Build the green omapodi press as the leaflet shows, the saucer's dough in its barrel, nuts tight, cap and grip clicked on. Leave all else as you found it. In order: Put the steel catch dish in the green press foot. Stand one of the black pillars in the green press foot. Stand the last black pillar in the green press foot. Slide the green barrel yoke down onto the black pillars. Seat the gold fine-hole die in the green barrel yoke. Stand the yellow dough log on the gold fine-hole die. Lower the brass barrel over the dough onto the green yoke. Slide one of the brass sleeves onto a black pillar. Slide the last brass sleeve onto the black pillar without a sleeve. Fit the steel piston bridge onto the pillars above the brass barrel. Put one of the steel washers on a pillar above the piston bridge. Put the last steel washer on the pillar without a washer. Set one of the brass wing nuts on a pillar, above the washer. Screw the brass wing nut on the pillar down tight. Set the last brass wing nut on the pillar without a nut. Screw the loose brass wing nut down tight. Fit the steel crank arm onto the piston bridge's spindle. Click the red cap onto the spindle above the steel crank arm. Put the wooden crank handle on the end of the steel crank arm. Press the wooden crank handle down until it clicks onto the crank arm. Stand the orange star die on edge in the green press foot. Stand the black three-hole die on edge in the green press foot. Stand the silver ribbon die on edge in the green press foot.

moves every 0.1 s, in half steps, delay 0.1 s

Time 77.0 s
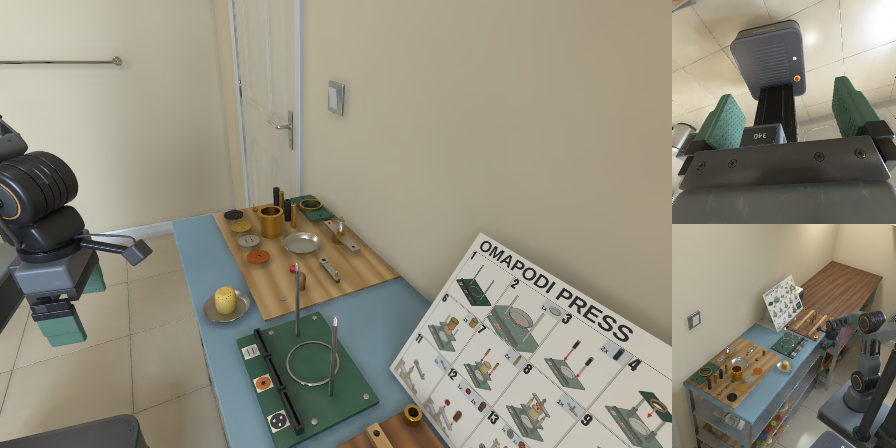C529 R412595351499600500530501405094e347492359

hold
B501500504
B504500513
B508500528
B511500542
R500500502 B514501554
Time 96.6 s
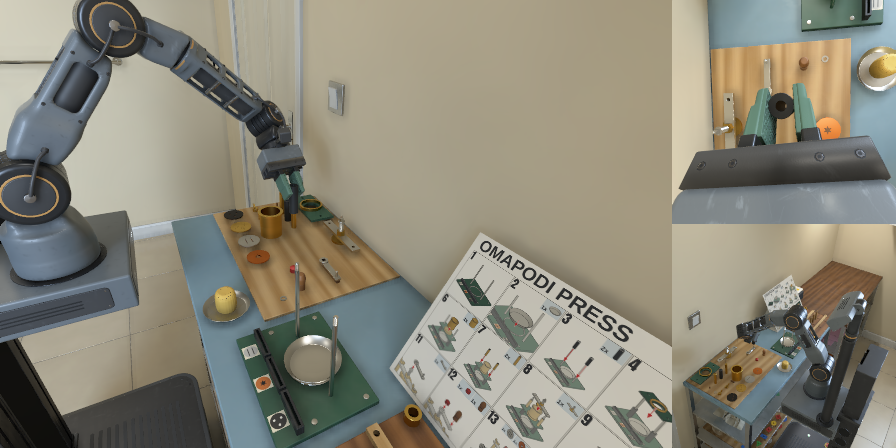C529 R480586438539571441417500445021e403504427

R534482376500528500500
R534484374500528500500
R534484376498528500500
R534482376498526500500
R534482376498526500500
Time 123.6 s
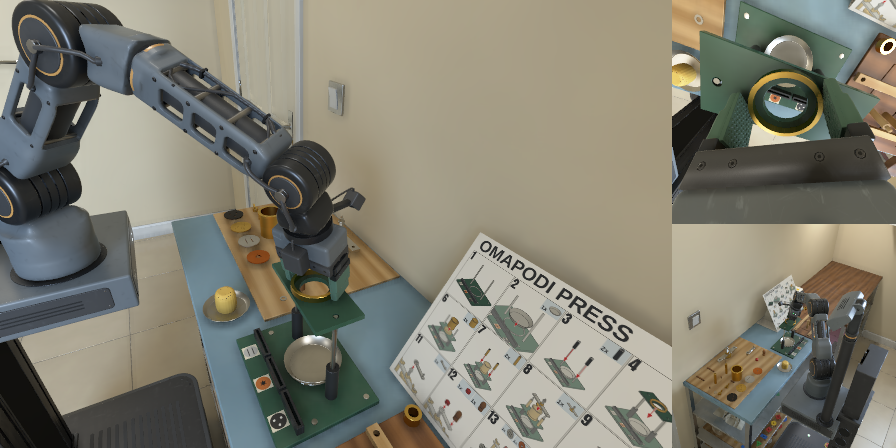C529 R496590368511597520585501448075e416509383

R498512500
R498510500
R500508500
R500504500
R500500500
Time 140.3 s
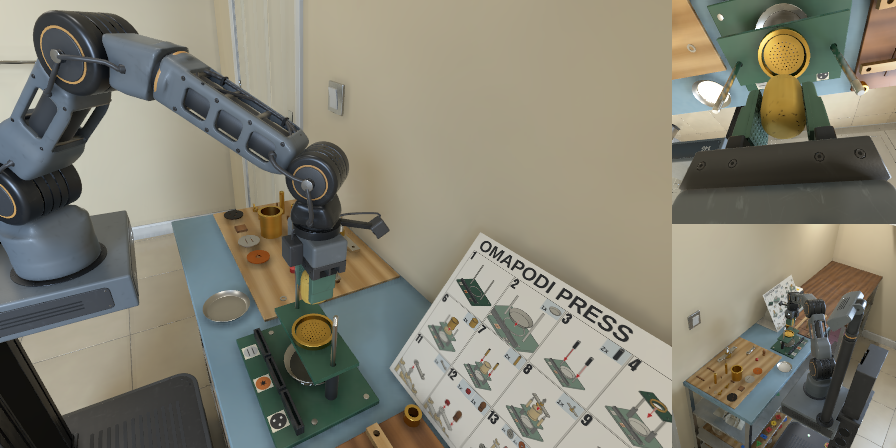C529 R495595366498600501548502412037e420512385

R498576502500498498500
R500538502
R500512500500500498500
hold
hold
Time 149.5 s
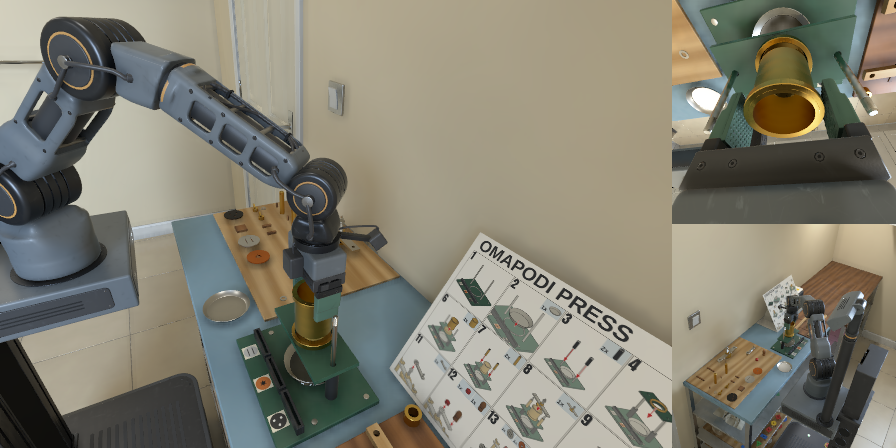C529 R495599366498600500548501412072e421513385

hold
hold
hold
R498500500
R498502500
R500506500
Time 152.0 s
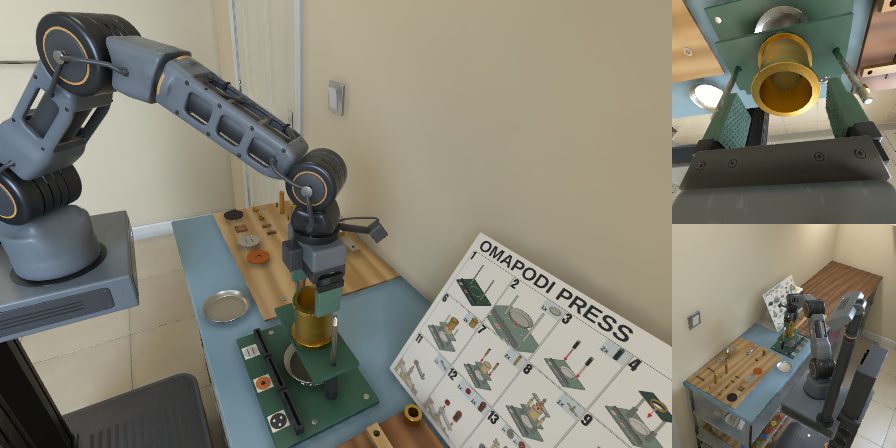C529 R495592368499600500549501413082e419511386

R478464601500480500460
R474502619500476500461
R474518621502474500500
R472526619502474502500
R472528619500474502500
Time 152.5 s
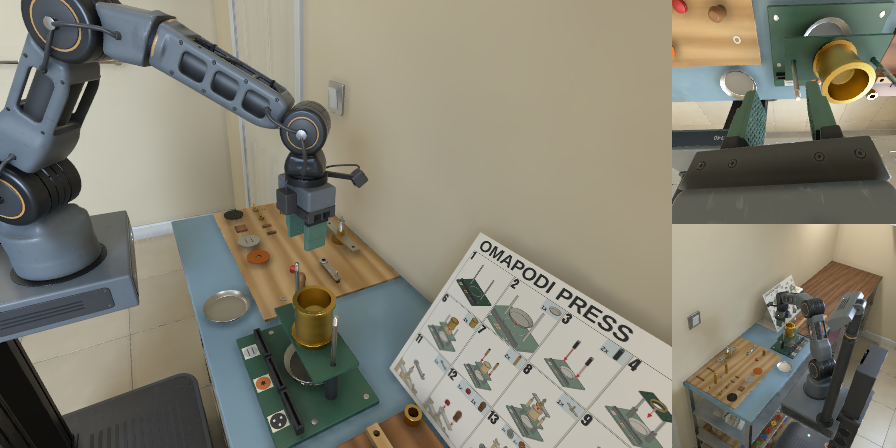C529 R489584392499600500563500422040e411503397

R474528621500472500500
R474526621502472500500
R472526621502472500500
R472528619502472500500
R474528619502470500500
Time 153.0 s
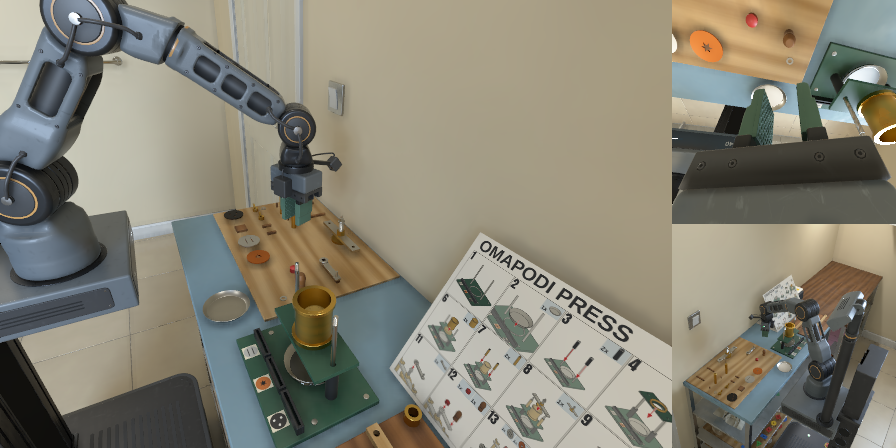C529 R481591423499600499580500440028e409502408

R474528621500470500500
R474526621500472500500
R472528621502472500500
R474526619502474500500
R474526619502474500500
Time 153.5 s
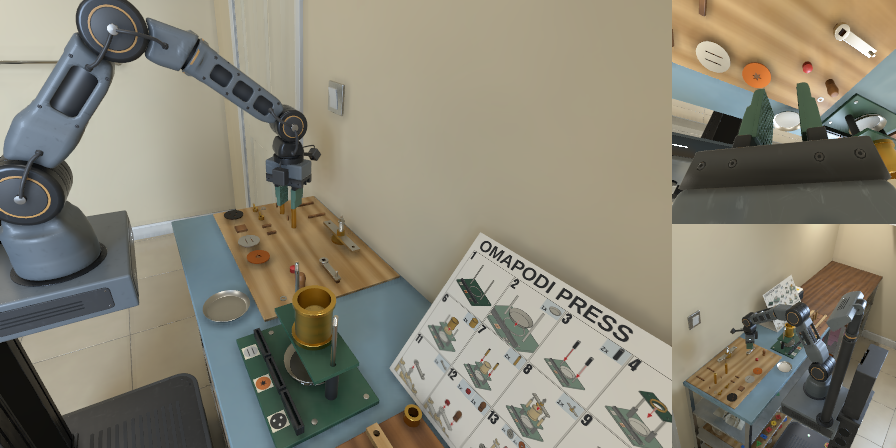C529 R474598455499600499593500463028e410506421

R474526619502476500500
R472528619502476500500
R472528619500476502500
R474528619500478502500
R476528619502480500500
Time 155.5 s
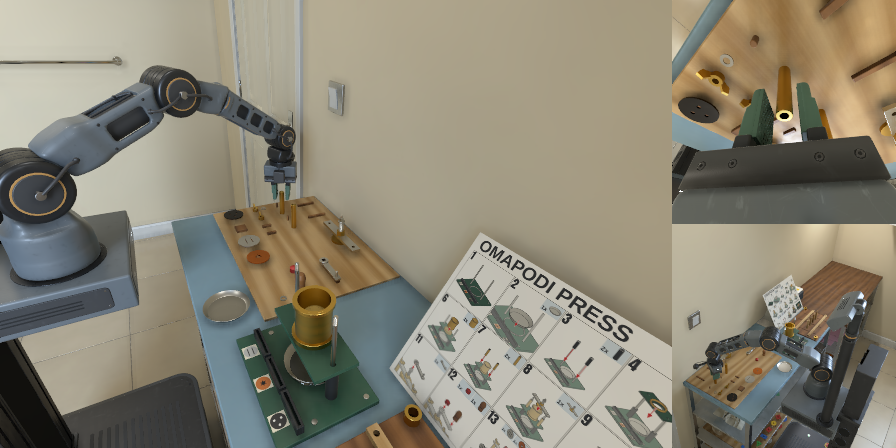C529 R460623512499600500600501500028e413535454

hold
hold
hold
R500494500
R500468498
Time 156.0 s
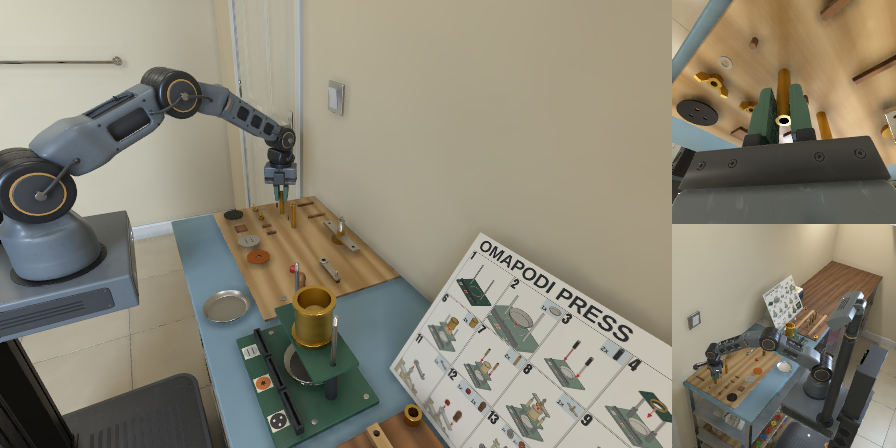C529 R460623512499600500600501500015e413535454

R501436494
R507412473500504500500
R515406446500510500500
R524424415500516500500
R527450393498520500500
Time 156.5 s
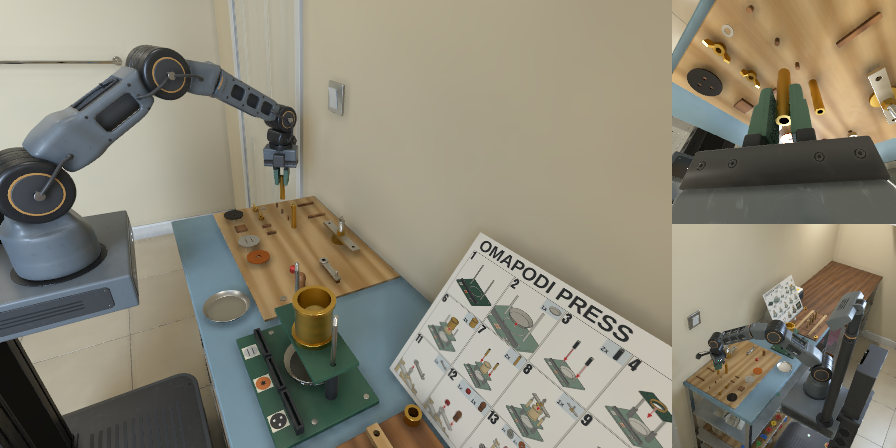C529 R463605505499600500600501496015e411525448

R530470380498522500500
R532474378500524500500
R530476378500526500500
R532476378498528500500
R532476376498528500500
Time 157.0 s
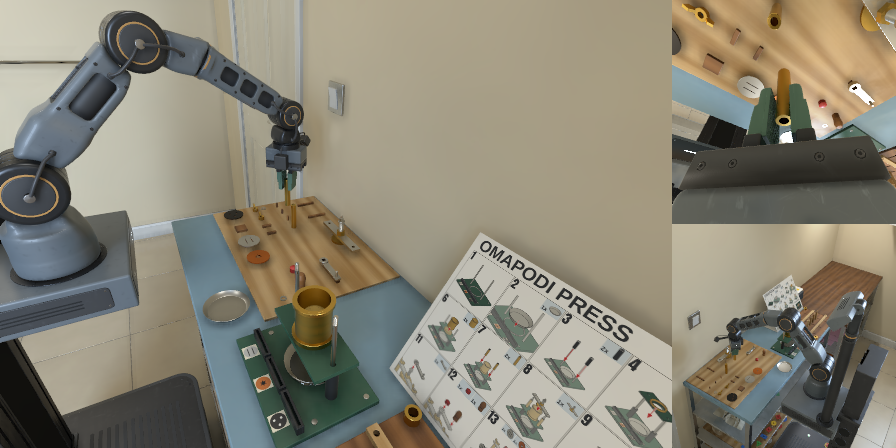C529 R471597474499600501597501475015e410510432

R530476378500528500500
R530476378500528500500
R532476380498530500500
R532478380498530500500
R532478378500530500500
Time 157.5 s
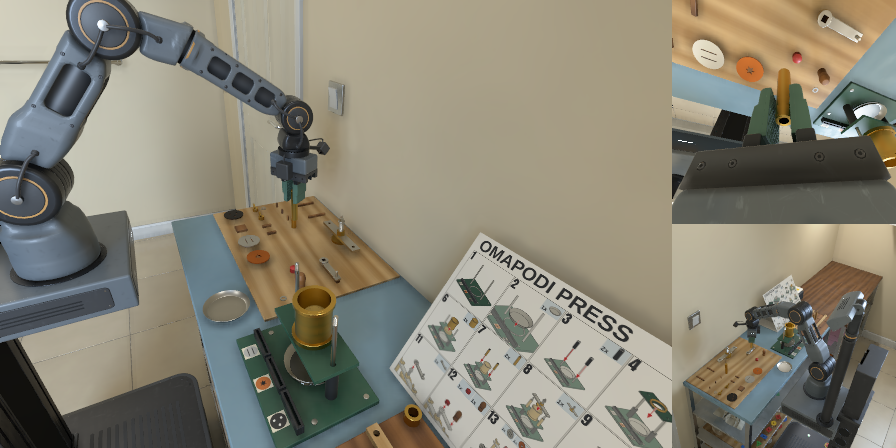C529 R479591443499600500587501451015e409504417

R532476376500530500500
R532476378498530500500
R530476380498530500500
R530476378500530500500
R532476376500530500500
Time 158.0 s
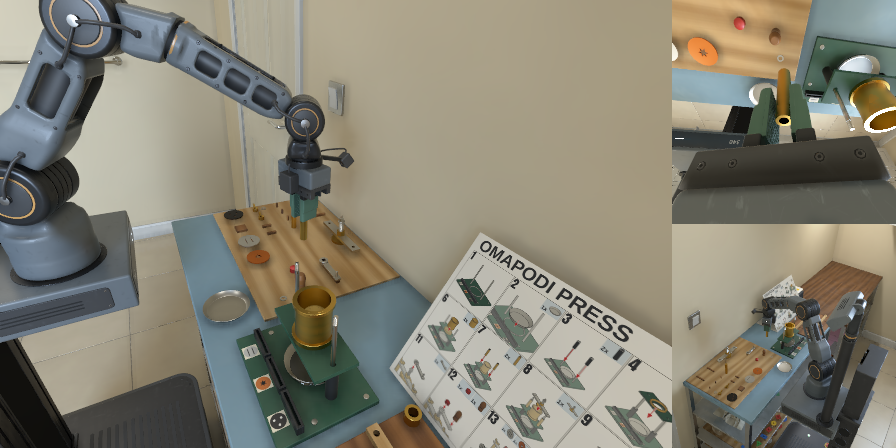C529 R487585412499600501571501429015e410502405

R532476378500530500500
R530476380498528500500
R530476380498526500500
R530478378498526500500
R530478378500526500500
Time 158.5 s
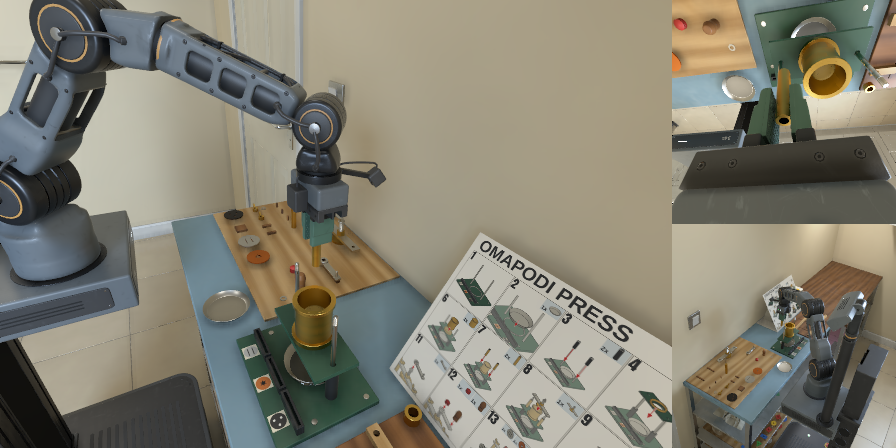C529 R496579381499600501550501414015e415506393

R530476380500524500500
R529480389500522500500
R523494409498516498500
R514506438498510498500
R507506471
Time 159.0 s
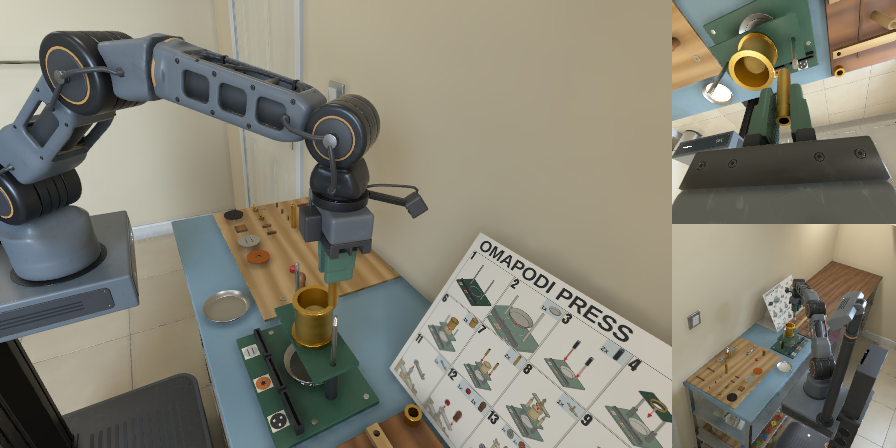C529 R503575353499600501534501406015e423517380

R503502492500502500500
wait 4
R500500502
hold
R500500502
hold
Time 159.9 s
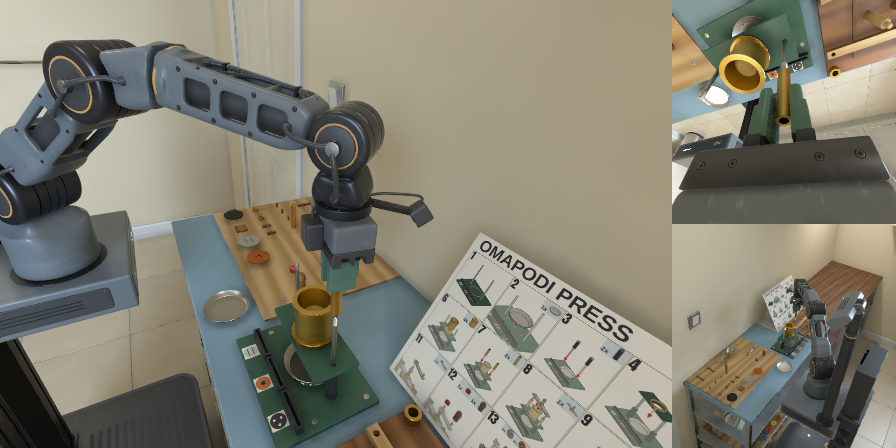C529 R504576351499600501532501405015e425519378

hold
R500500500
R500504500
R500510500
R500512500
R500512500
R500510500
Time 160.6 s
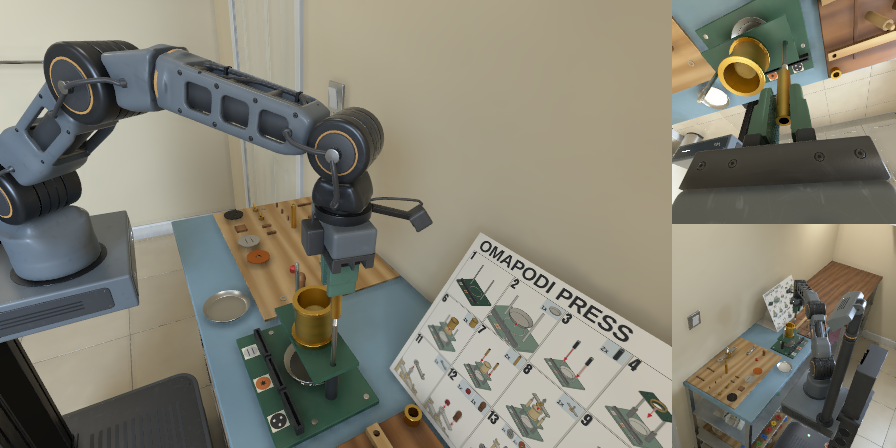C529 R504578351499600501532501405015e425519378

R500512502
R500512500
R500512500
R500510500
R500510500
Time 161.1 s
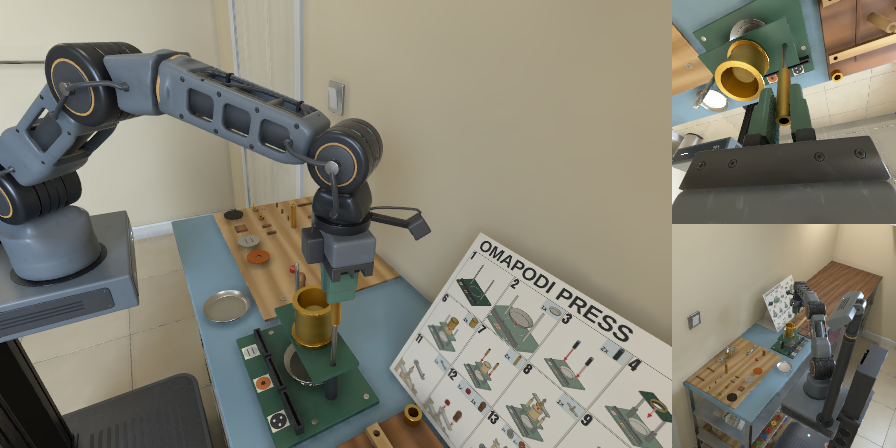C529 R504581351499600501532501405015e425520378

R500512500
R500512500
R500500500
hold
hold
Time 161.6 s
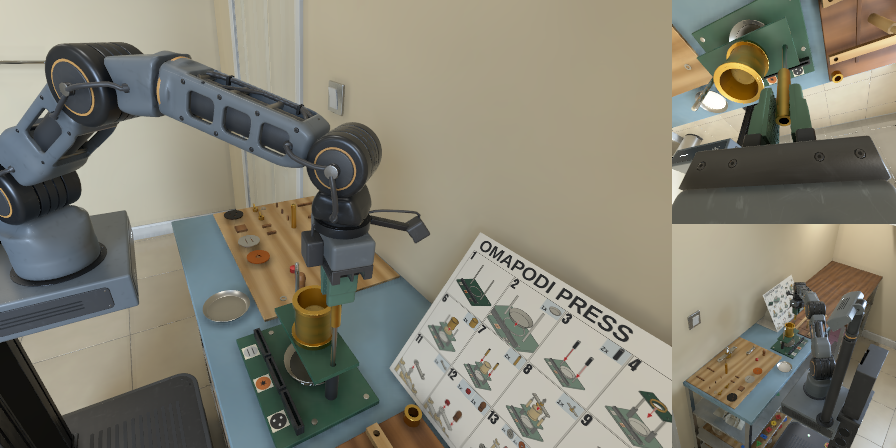C529 R504582351500600501532501405015e425520378

hold
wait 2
R504500502
hold
R498502498
R490504497
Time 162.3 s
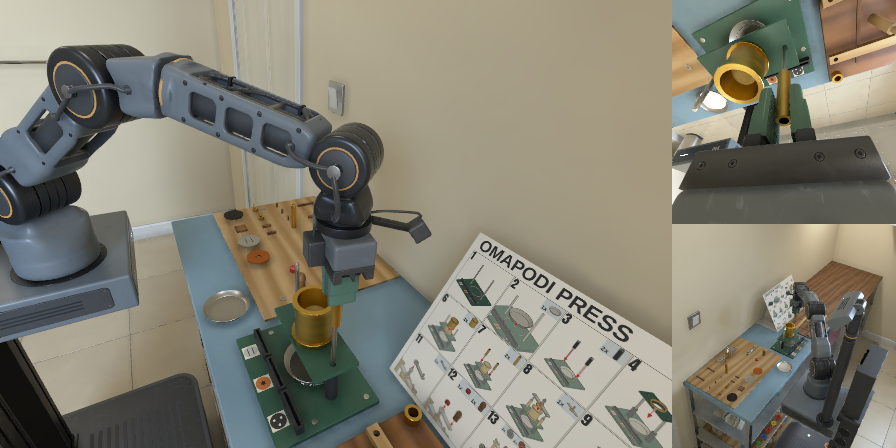C529 R504582351499600501532501405015e426521378

R490504501
R499502506
R502502502
R503504494
R502504496
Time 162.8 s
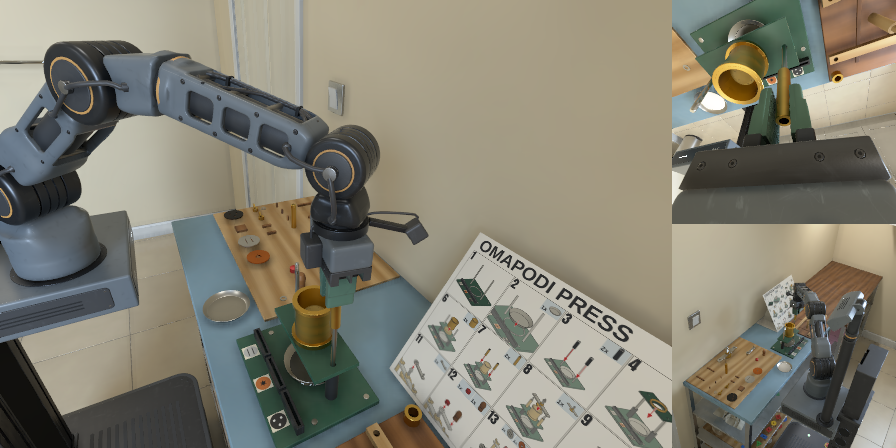C529 R504583351500600500532500405015e425520378

R500504502
hold
hold
hold
R500518500
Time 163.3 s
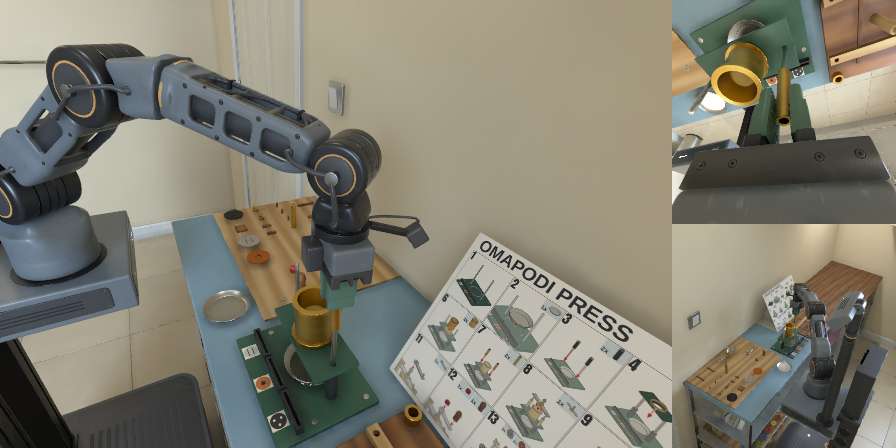C529 R504583351499600501532501405014e426520378

R500536500
R500550500
R500550500
R500552500
R500550500
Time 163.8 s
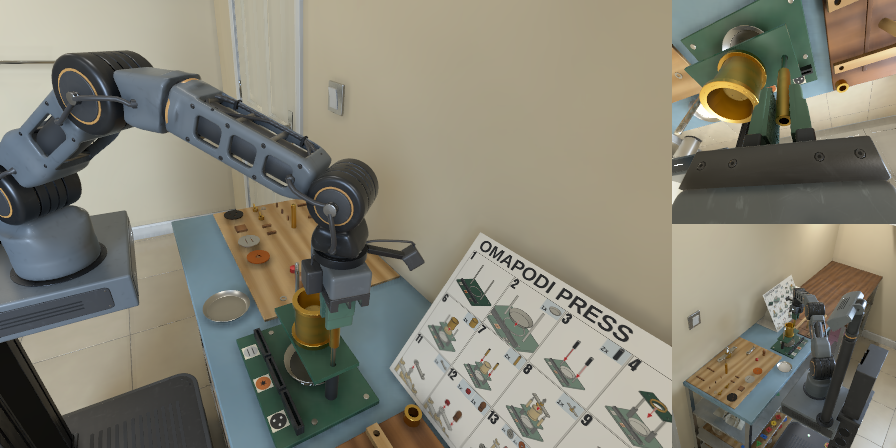C529 R504594351499600501532501405014e427522378

R500546500498502500500
R498540502498502500511
R500524502500500500500
hold
hold
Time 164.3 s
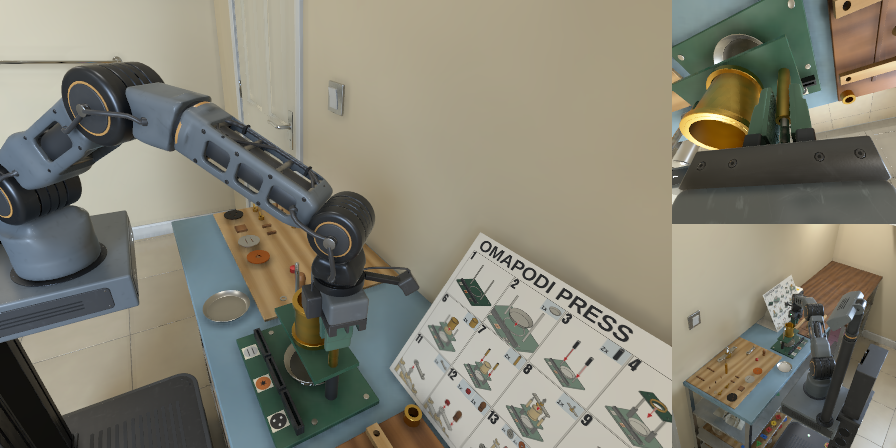C529 R504603351499600500532501405014e429526377

hold
hold
hold
hold
R500468500
R500432500
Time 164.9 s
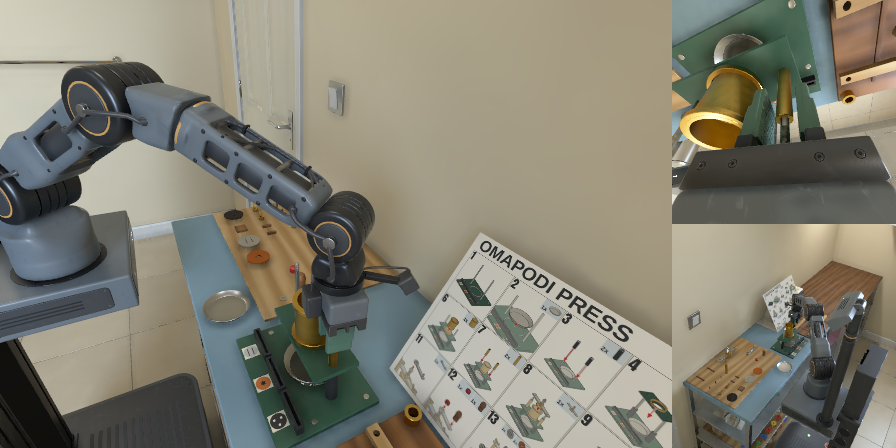C529 R504603351499600501532501405026e429526377

R500398502
R497386508500500500503
R493390535500494500500
R486412566500488500500
R482458596500482502500
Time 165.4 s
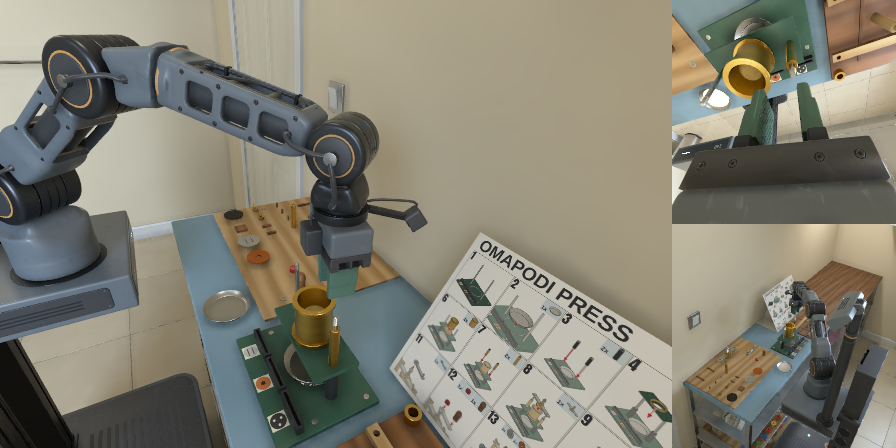C529 R503577356500600501534501406028e424518380

R477502615500478502500
R476530623500476502500
R474534623500474500500
R474536621500474500500
R476536619502472500500
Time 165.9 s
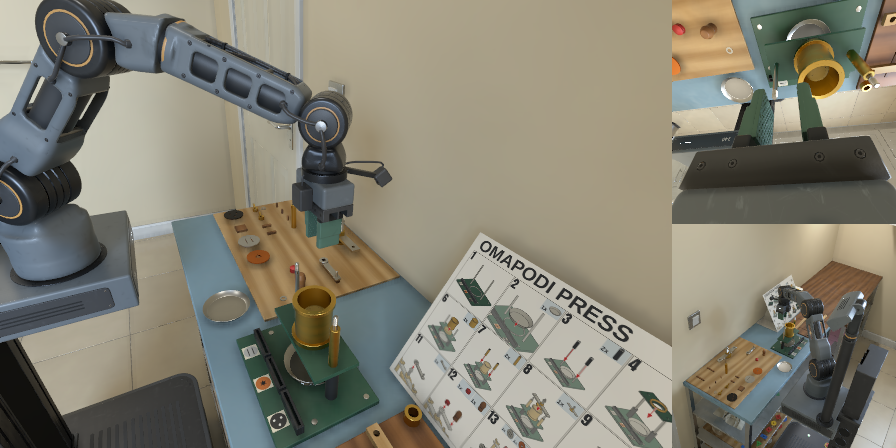C529 R496579385499600500553500415029e417507393

R476538621502472500500
R474538621500472500500
R474536621500472500500
R474536623502470500500
R476538621502470502500
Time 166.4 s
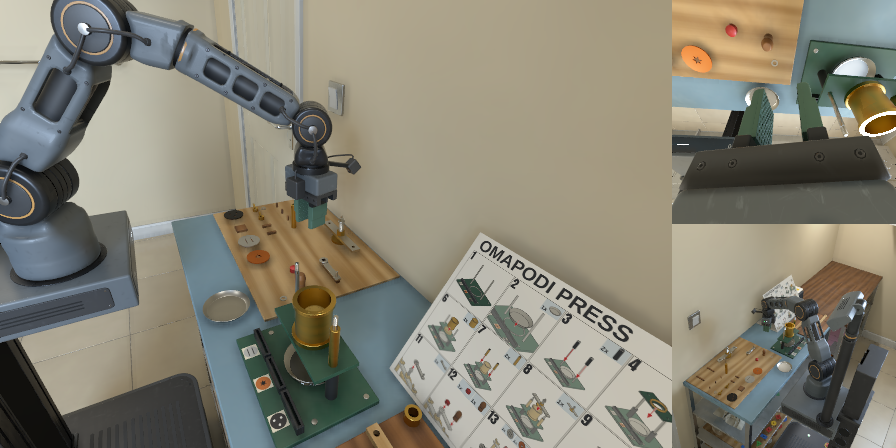C529 R489589417499600500572500431029e413505405

R476538621500470502500
R476538621500472500500
R474538621502472500500
R474536621502472500500
R476536621502472500500
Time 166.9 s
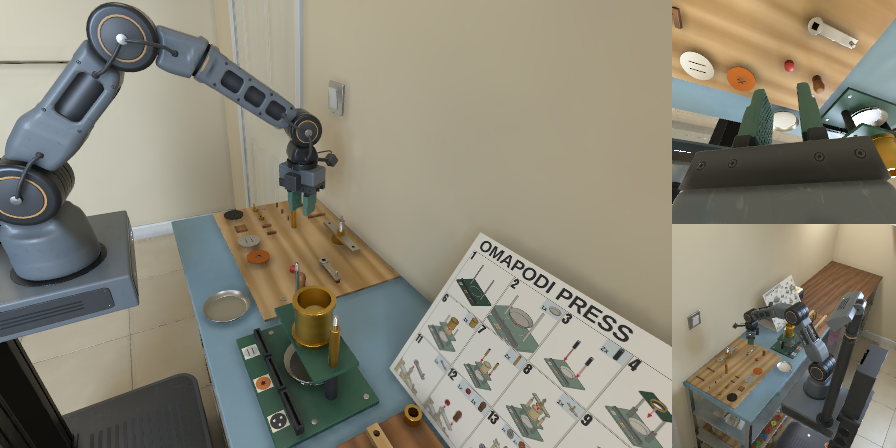C529 R482599448499600500588501452029e414508418

R474538623500472500500
R476538621500472500500
R476538619502474500500
R475538615502476500500
R481536590502482500500
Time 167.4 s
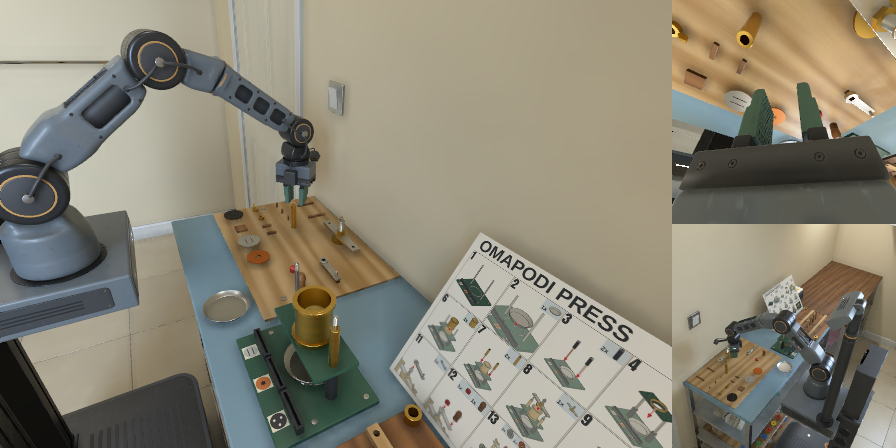C529 R475609479499600499597501475029e416517434

R488532561500488500500
R495520529500494500500
R499506510
R500500500502500500500
hold
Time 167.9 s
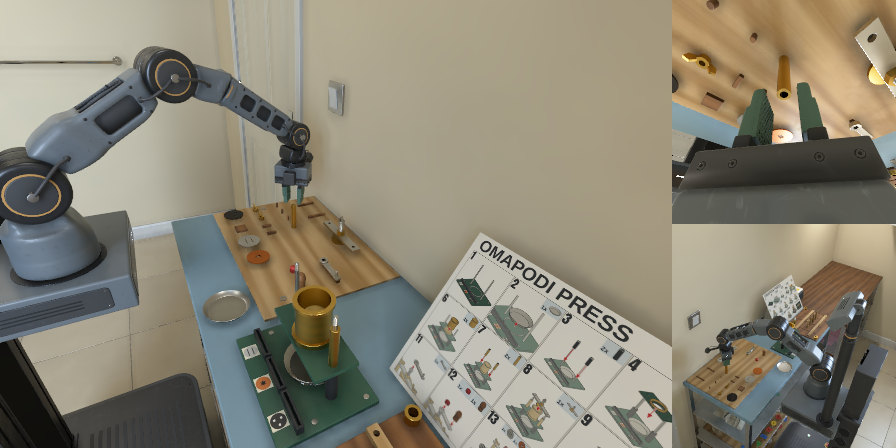C529 R473614491499600499599501483029e417525442

hold
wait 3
R502500498
hold
hold
hold
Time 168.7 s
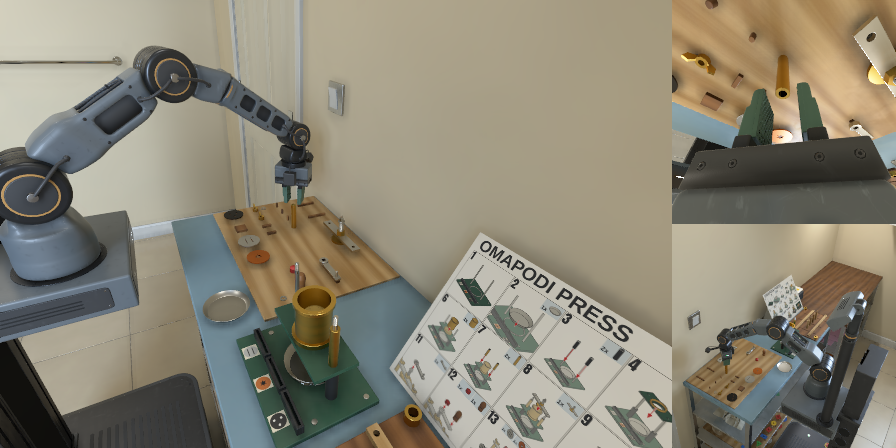C529 R473614490499600500599501483029e417525442

R498518500
R498536500
R498546500
R498540500500498500479
R498524500
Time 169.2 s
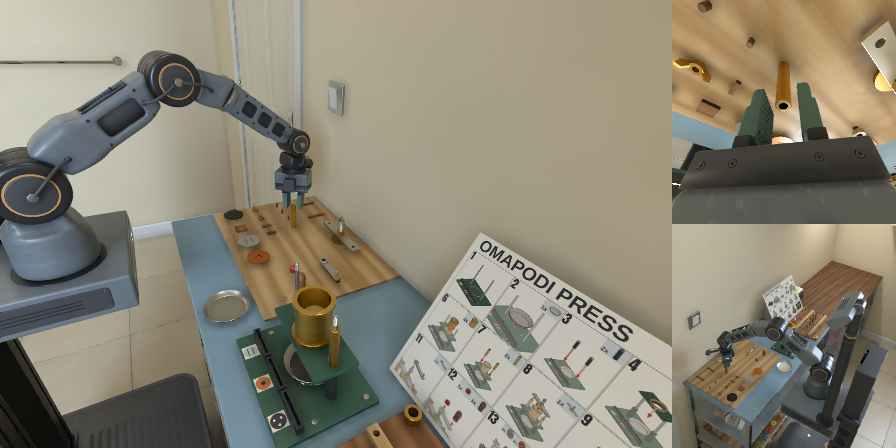C529 R473620490499600499598501483029e418527443

hold
R500500500
hold
hold
hold
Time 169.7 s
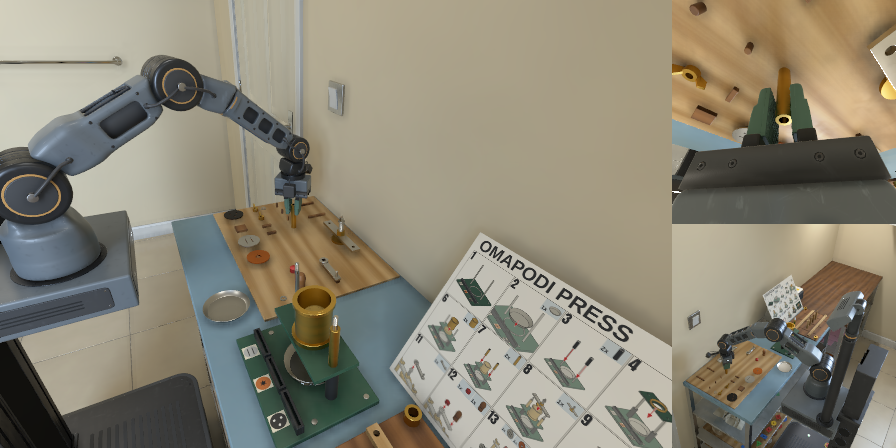C529 R472623490499600499599501484016e419529444

hold
R500496500
R502472498
R501444490500502500500
R506432457500510500500
R508436423500516500500
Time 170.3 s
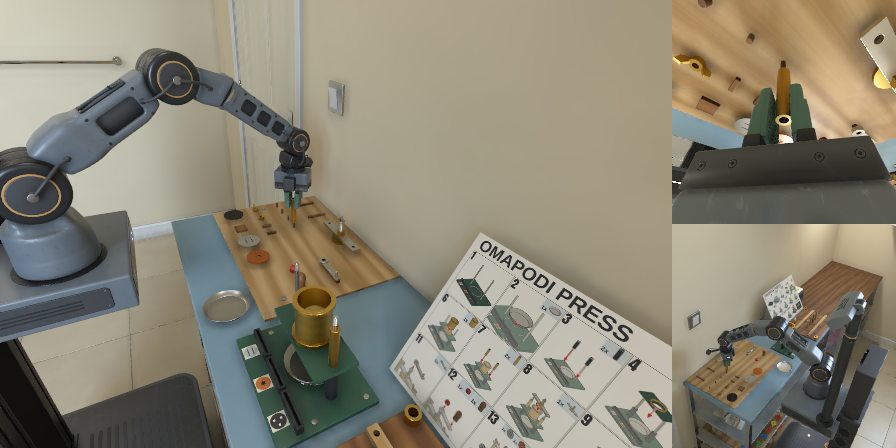C529 R472616489499600500598501483015e418526442

R514444396500520500500
R513448388500522500500
R513452384500524500500
R513454386500526500500
R513454386498526500500
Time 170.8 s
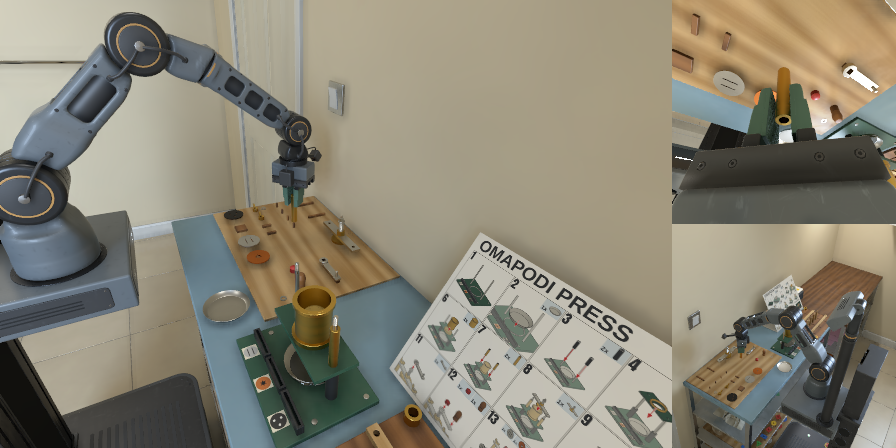C529 R476602462499600501593501464015e414511427

R515454384498528502500
R515454384498528502500
R515454384500528500500
R513454384500528500500
R513454386498530500500
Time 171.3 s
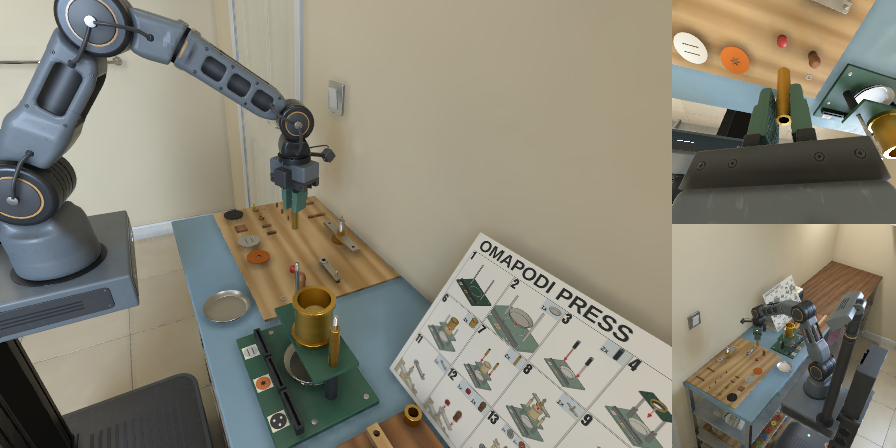C529 R480590432499600501581501442015e409503412

R515454386498530500500
R515454386498530500500
R515454384500530500500
R513454384500530500500
R513454386498528500500
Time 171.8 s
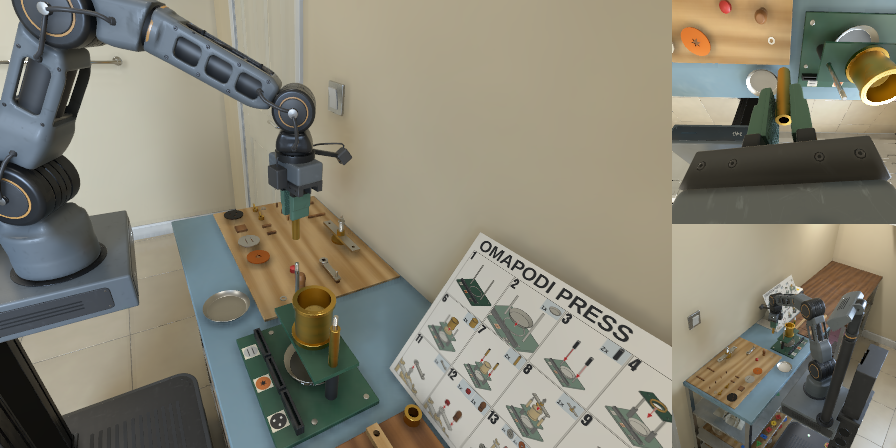C529 R484578403499600501563502422015e405499401

R513460392498526500500
R510490421498520500500
R505520453500512500500
R502522482
hold
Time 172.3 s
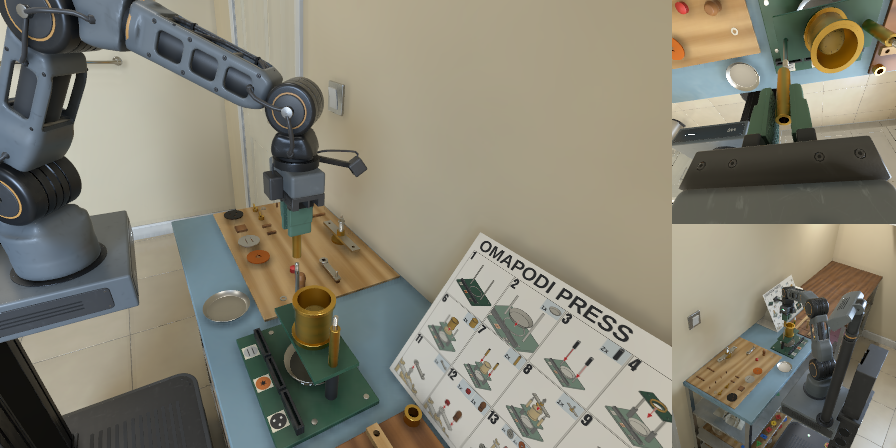C529 R486575382499600501548501412015e407500394

R500500500
hold
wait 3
R500502500498500502500
R500506500
R500508502
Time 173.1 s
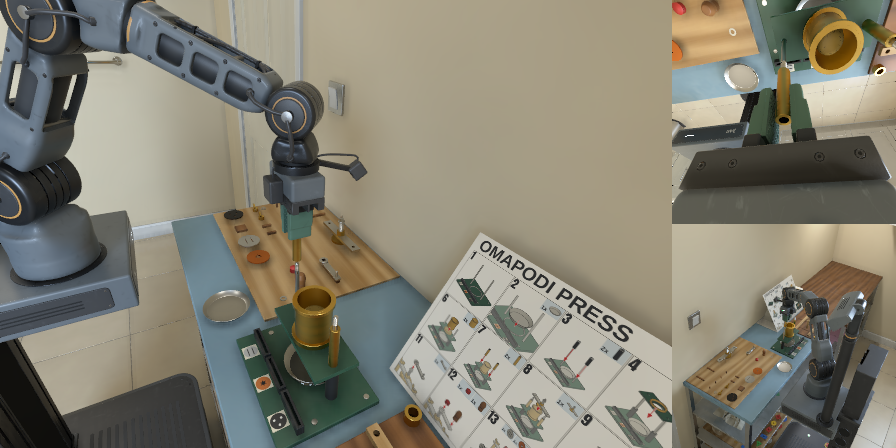C529 R486576382498600500548501412015e407501393

R500510500
R500512500
R500512500
R500510500
R500510500
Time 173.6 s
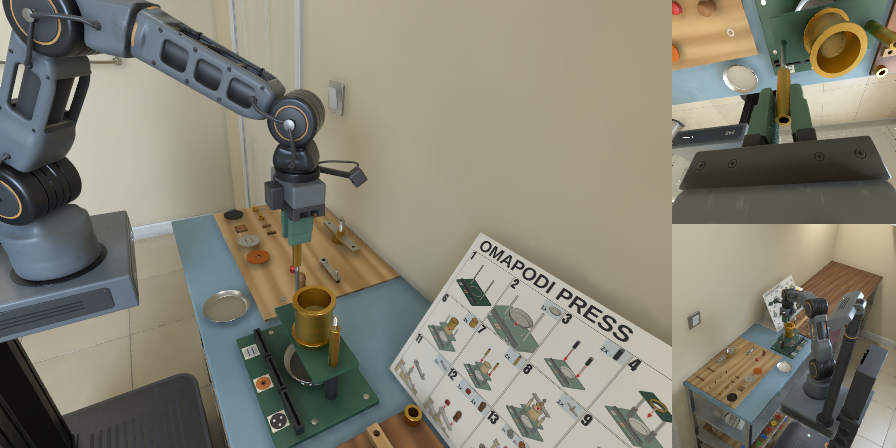C529 R486579382498600500548501412015e408501393

R500512500
R500512500
R500512500
R500512500
R500510500
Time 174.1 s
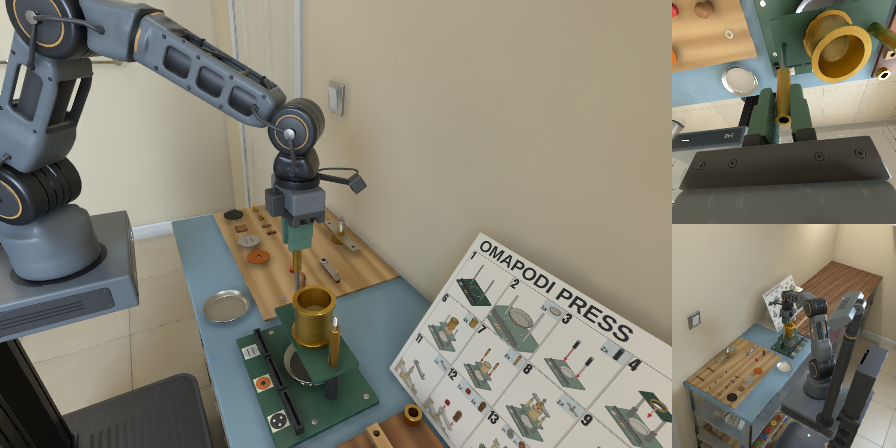C529 R486582382498600500548501412015e409502393

R498506500
hold
hold
hold
R500518500
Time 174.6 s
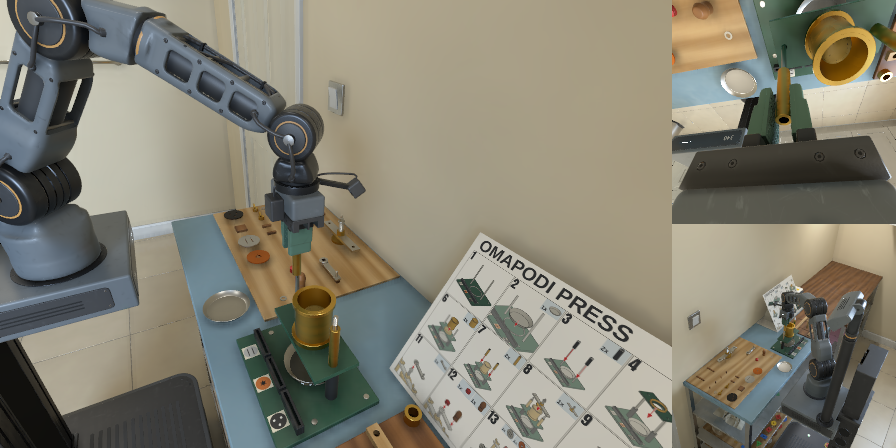C529 R486583382498600500548501412015e410502393

R500536500
R502550500
R500552500
R500552500
R500550500
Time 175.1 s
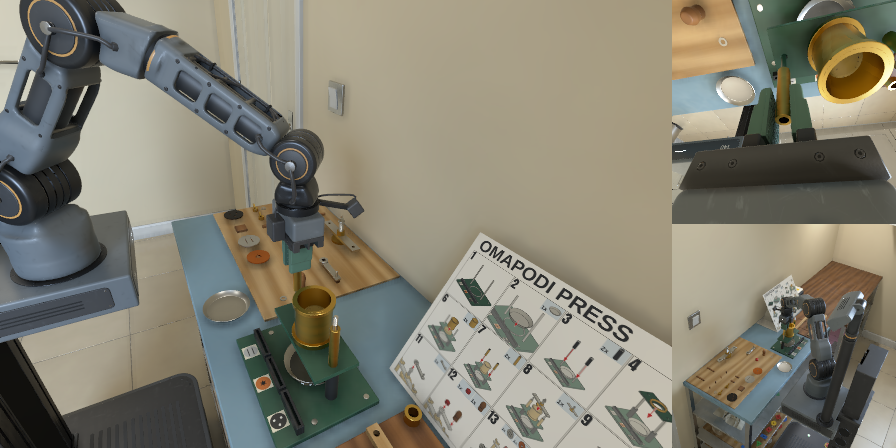C529 R486594382498600500548501412015e413505393

R500546500
R500538500500502500511
R500522500
hold
R500500500
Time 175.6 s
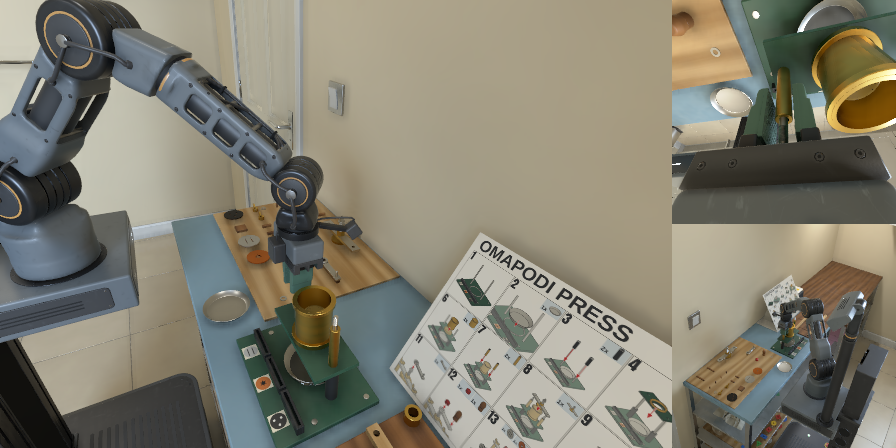C529 R487603382498600500547501412025e417508392

hold
hold
R500470498
R500436502500500500512
R504406516
R510402535500498500500
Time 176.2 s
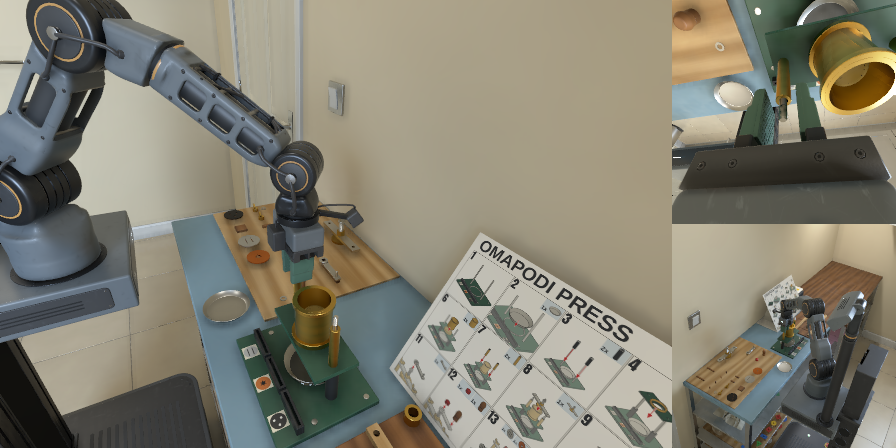C529 R487595382498600500547501412026e415506392

R519434568500496498500
R524480600500496498500
R528518618500496498500
R530536618502496498500
R529542614502496496500
